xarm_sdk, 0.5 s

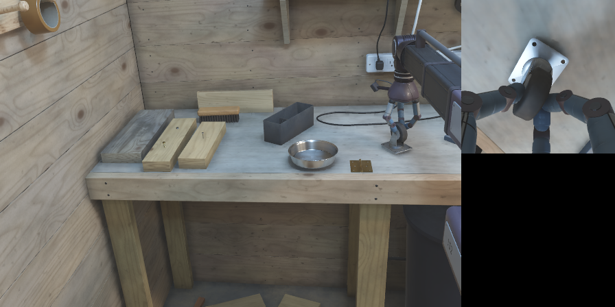R 124 -799 78, 0 0 -100, -86 -50 0, 14, tips 0 -23 146, 6 9 142, -7 9 142. Camera 360 645 687, 19 -88 -43, -98 -17 -8
arm.set_servo_cartesian([123.5, -798.8, 77.7, 180.0, -0.2, -59.9])
arm.set_gripper_position(85)
arm.move_thumb(0.0, -23.2, 146.1)
arm.move_index(5.7, 9.0, 141.6)
arm.move_middle(-7.1, 8.9, 141.7)

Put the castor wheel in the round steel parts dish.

arm.set_servo_cartesian([123.5, -799.1, 132.1, 180.0, -0.2, -59.9])
arm.set_gripper_position(0)
arm.move_thumb(0.0, 4.6, 130.1)
arm.move_index(4.8, -12.1, 134.7)
arm.move_middle(-5.2, -11.2, 134.7)
